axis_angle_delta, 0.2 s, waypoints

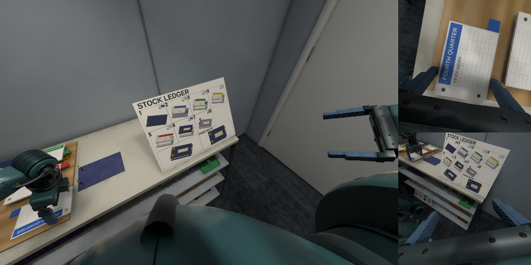R 277 -411 272, 57 64 -52, 82 -50 28, 110. L 365 435 23, -10 36 -93, 96 29 1, 110. Base. Camera 109 -17 520, 70 -15 -70, -21 -98 0

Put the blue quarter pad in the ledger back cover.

right position: 0.0 0.0 0.0
left position: 0.0 -0.1 -0.1; rotation: -0.36 -0.92 -0.15 0.1; gripper: 9.6
base: 0.0 0.0 0.0
